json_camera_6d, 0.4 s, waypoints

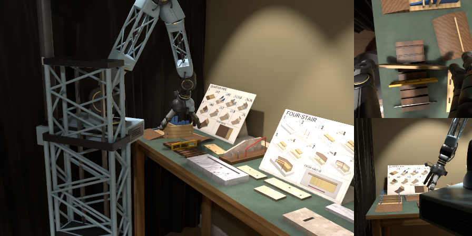R 11 35 2007, -14 78 61, 93 -10 36, 152, tips 0 -92 176, 30 104 172, 0 89 178, -30 104 172. Camera 1505, 1 -97 -25
{"arm": {"position": [0.011, 0.035, 2.007], "rotation": [-0.341, -0.614, 0.712, 0.929, -0.104, 0.356], "gripper": 0.152, "thumb": [0.000, -0.092, 0.176], "index": [0.030, 0.104, 0.172], "middle": [0.000, 0.089, 0.178], "ring": [-0.030, 0.104, 0.172]}}

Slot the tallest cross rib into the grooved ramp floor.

{"arm": {"position": [0.013, -0.009, 2.034], "rotation": [-0.097, -0.583, 0.807, 0.995, -0.030, 0.097], "gripper": 0.143, "thumb": [0.000, -0.088, 0.177], "index": [0.030, 0.104, 0.172], "middle": [0.000, 0.082, 0.181], "ring": [-0.030, 0.104, 0.171]}}
